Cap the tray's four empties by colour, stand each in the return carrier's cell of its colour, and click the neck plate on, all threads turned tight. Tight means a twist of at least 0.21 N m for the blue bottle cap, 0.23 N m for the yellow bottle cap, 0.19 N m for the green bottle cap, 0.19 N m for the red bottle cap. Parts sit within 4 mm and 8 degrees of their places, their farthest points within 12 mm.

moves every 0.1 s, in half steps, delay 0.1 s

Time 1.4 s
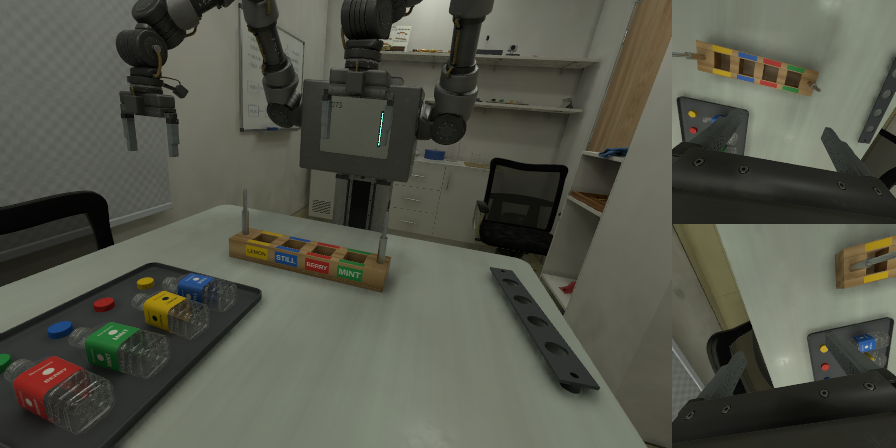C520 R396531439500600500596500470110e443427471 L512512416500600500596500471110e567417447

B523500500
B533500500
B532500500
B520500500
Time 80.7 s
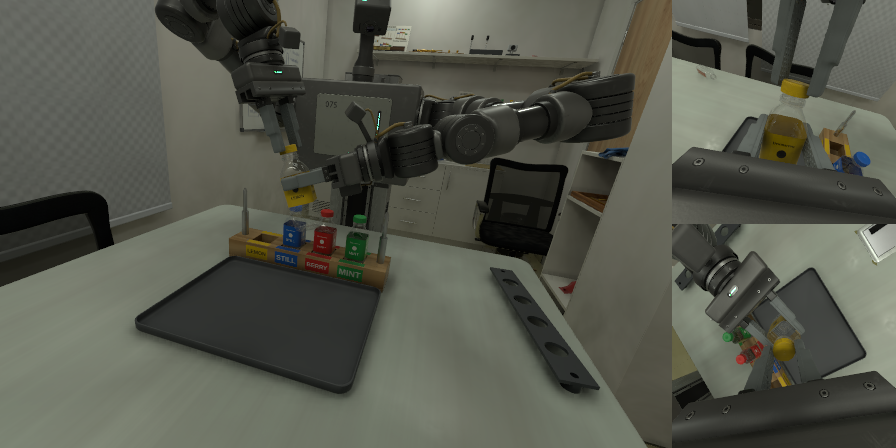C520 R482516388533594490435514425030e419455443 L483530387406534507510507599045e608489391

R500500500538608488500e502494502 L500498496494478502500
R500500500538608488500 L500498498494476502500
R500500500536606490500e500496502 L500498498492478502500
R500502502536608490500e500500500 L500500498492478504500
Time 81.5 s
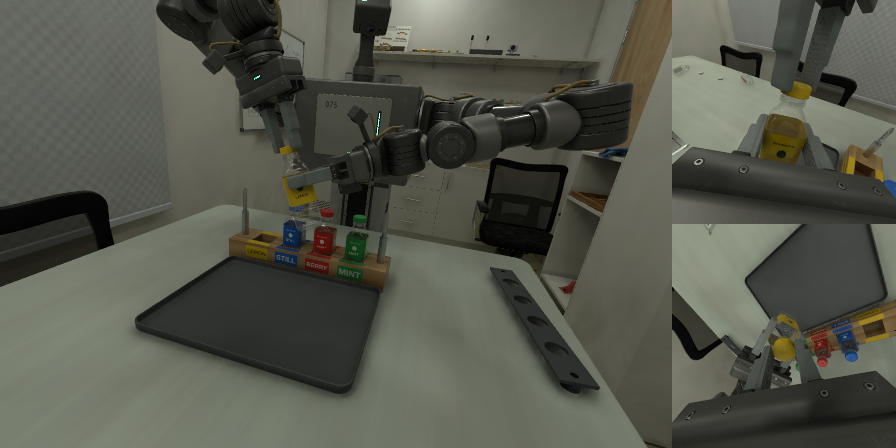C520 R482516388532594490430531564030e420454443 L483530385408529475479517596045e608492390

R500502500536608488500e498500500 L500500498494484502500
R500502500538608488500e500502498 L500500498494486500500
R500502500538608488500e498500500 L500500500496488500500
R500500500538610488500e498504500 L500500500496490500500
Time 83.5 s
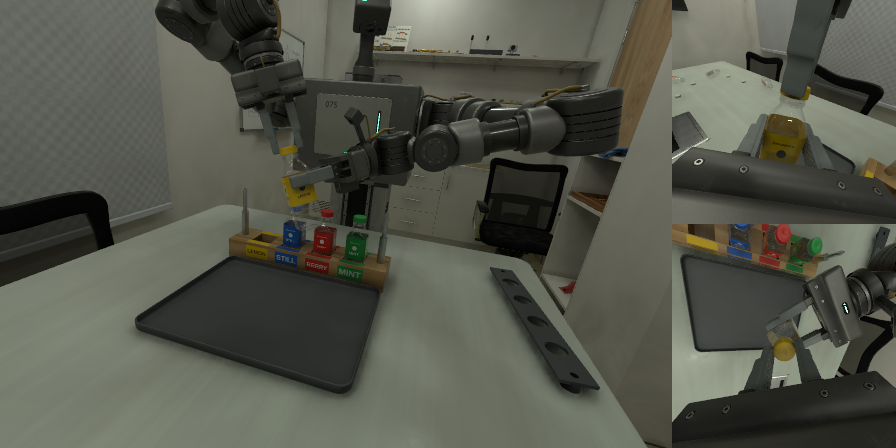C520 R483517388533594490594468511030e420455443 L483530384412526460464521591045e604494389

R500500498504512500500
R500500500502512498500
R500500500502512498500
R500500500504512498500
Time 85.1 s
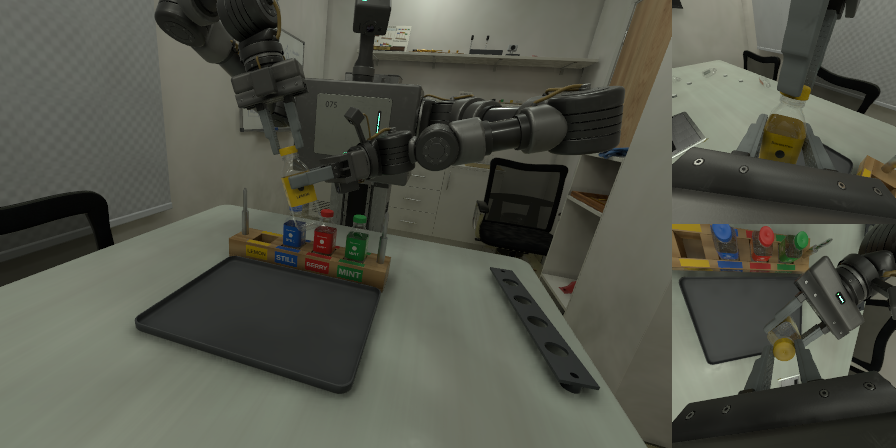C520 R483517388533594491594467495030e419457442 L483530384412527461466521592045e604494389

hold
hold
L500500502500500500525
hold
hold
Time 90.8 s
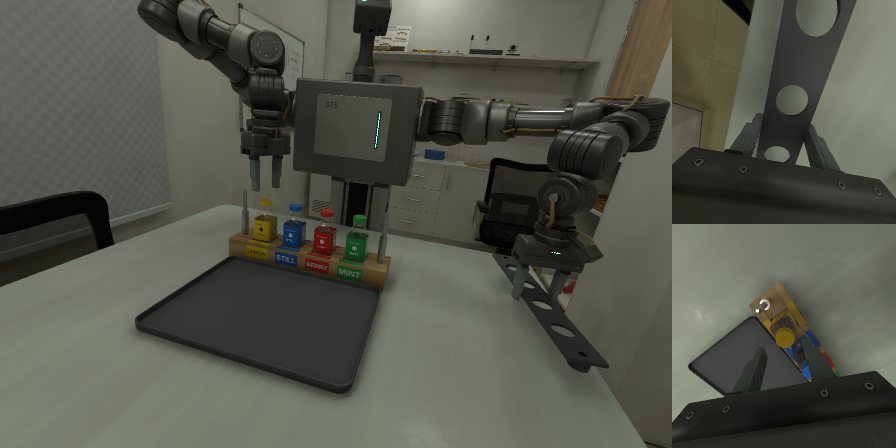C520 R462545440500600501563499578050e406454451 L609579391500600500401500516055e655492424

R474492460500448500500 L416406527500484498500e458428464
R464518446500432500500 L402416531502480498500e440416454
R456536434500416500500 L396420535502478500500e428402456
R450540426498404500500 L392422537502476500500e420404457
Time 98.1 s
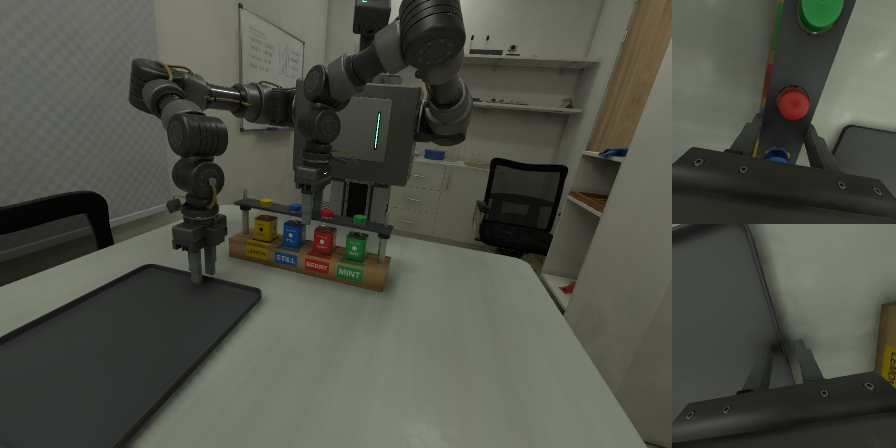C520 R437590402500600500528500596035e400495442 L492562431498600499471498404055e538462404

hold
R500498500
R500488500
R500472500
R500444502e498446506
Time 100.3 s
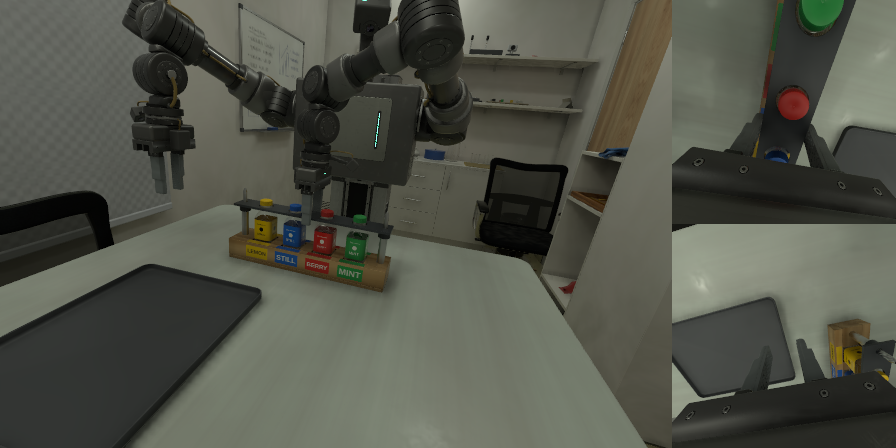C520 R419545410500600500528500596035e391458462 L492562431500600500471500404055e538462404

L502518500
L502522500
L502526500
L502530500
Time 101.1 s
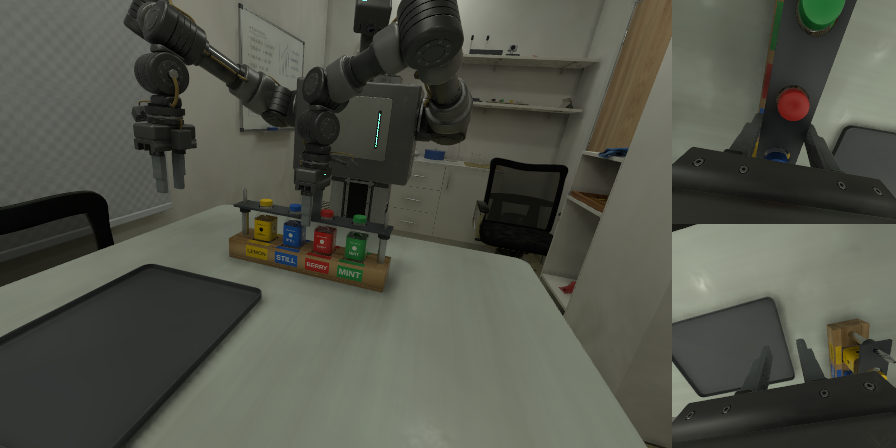C520 R419545411500600500528500596035e391458462 L492563431498600498471498404055e537463404

hold
hold
hold
hold
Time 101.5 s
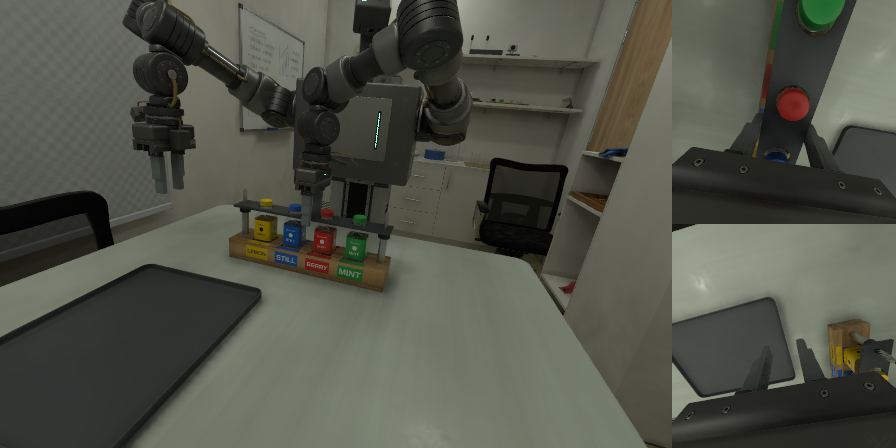C520 R419545410500600500528500596035e391458462 L492563431499600498471498404055e537463404

L502496502
L502494502
hold
hold
L502498502500500500500
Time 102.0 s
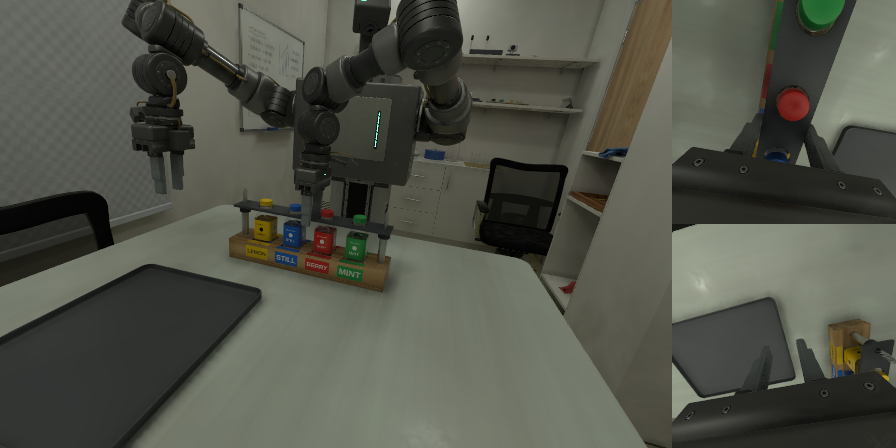C520 R419545410500600500528500596035e391458462 L492563431499600498471498404055e537463403

hold
hold
hold
hold
hold
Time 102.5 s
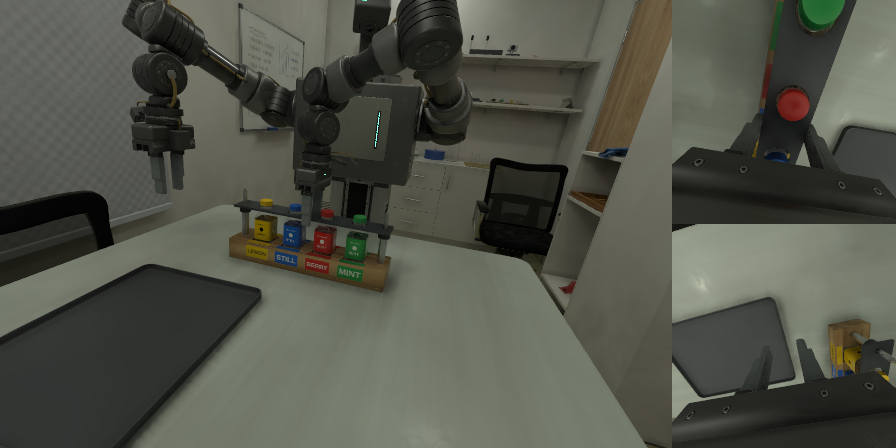C520 R419545410500600500528500596035e391458462 L492563431499600498471498404055e537463404

hold
hold
L500498500500500500520
L500500500
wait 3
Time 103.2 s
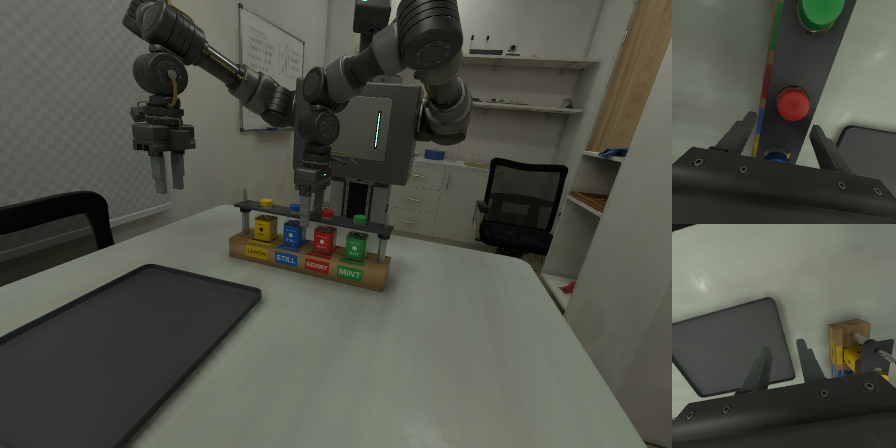C520 R419545410500600500528500596035e391458462 L492562431499600498471498404075e537463404

L502490500502500500500
L502474502
L502446500
L500420500
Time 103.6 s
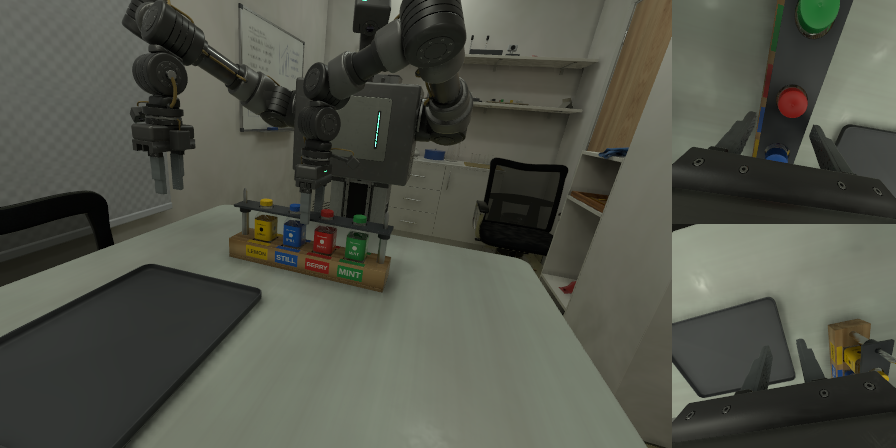C520 R419545410500600500528500596035e391458462 L492559431499600499471499404075e539462403

L500402500
L500398502e534428528
L500414502e528440528
L500440500e520458520
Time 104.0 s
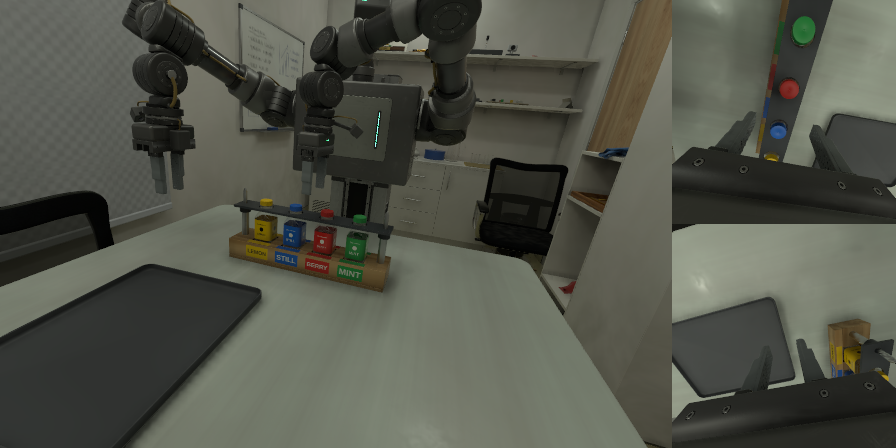C520 R419545410500600500528500596035e391458462 L492541431498600499471498404075e544450407

L500466500502500498500
L500482498
R500502500
hold
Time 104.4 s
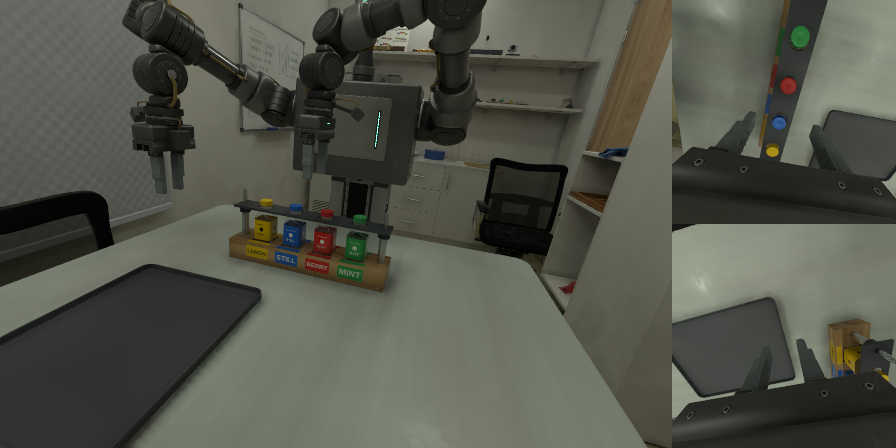C520 R419545410500600500528500596035e391458462 L492534431499600500471499404075e547444410

hold
hold
hold
hold
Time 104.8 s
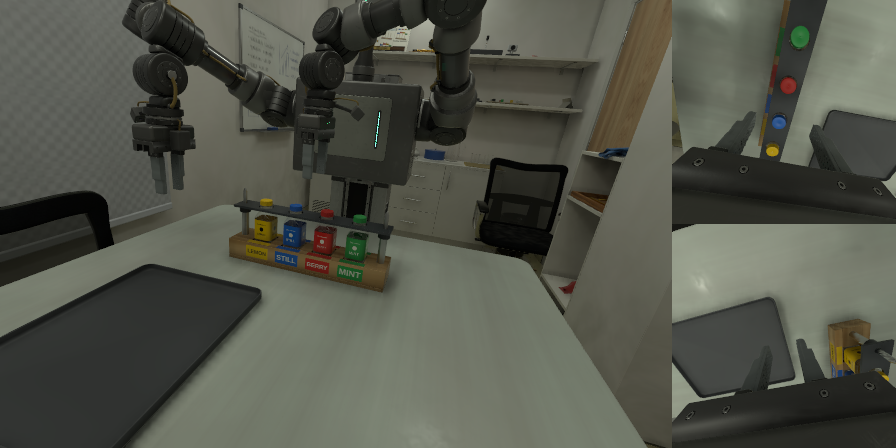C520 R419545410500600500528500596035e391458462 L492534431499600500471499404075e547444410

hold
hold
hold
hold
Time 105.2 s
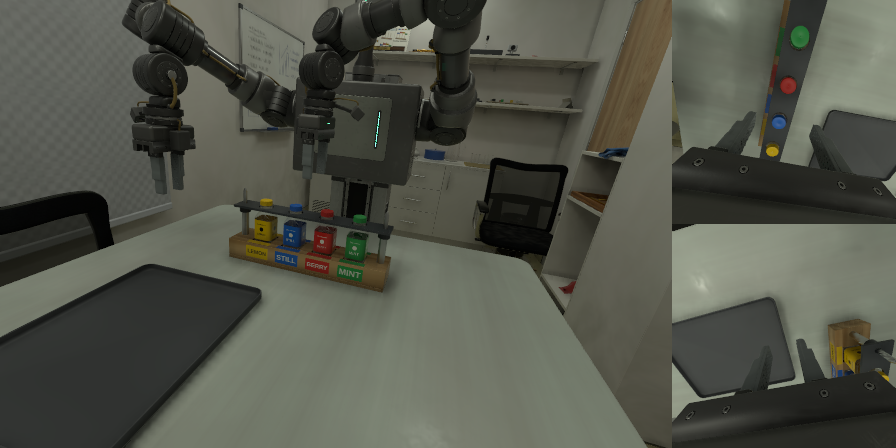C520 R419545410500600500528500596035e391458462 L492534431499600500471499404075e547444410

done
